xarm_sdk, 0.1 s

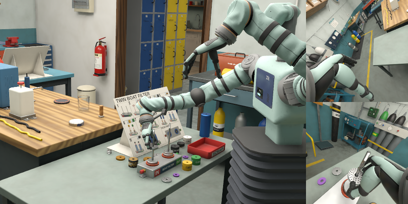R 515 -63 113, -38 20 -90, 47 88 0, 24, tips 14 14 91, 14 64 91, 5 38 52. L 428 385 523, 0 0 -100, -100 0 0, 81, tips 13 10 103, 18 -89 104, 3 -90 105. Base. Camera 670 1437 722, -9 -96 -26, -100 8 4
right.set_servo_cartesian([515.2, -62.5, 112.8, 180.0, -25.4, 151.8])
right.set_gripper_position(258)
right.move_thumb(13.8, 14.1, 90.6)
right.move_index(13.5, 64.2, 91.5)
right.move_middle(5.2, 38.2, 52.1)
left.set_servo_cartesian([428.2, 385.4, 522.8, -179.9, -0.1, -90.0])
left.set_gripper_position(850)
left.move_thumb(12.7, 10.3, 103.3)
left.move_index(17.8, -89.0, 104.3)
left.move_middle(3.4, -89.5, 105.3)
base.move(0.0, 0.0, 0.0)

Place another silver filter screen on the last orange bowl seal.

right.set_servo_cartesian([515.1, -62.9, 71.3, 179.9, -25.0, 151.7])
right.set_gripper_position(100)
right.move_thumb(13.8, 23.6, 88.6)
right.move_index(14.5, 53.7, 88.5)
right.move_middle(5.2, 38.2, 52.0)
